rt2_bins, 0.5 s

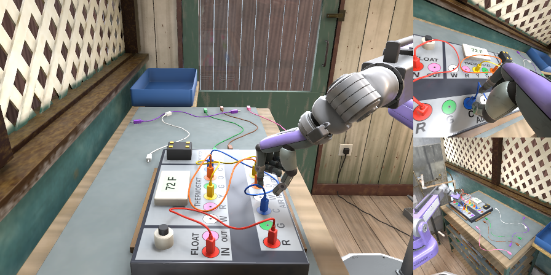R 602 334 111, 11 10 -99, 77 -64 3, 7, tips 15 29 122, 15 66 123, 6 36 86, -9 31 78, -19 33 70. Base. Camera 738 908 467, -2 -92 -40, -100 2 0

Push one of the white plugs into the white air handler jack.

0 163 83 161 147 119 154 230 128 127 128 128 129 128 128 128 128 128 128 128 128 128 128 128 128 128
